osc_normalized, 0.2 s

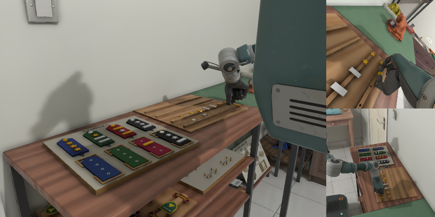R 485 -469 877, 0 0 -100, 18 -98 0, 3, tips 18 33 107, 19 58 109, 7 43 63, -10 41 57, -21 41 51. Base. Camera -37 399 1175, 70 -65 -30, -68 -73 -1

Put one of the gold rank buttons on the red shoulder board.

[-0.003, 0.155, 0.053, 0.002, 0.000, -0.025, 0.99, 0.000, 0.000, 0.000, 0.000, 0.000, 0.000, 0.000, 0.006, -0.004, 0.001, 0.006, -0.008, 0.000, 0.000, 0.000, 0.000, 0.000, 0.000]
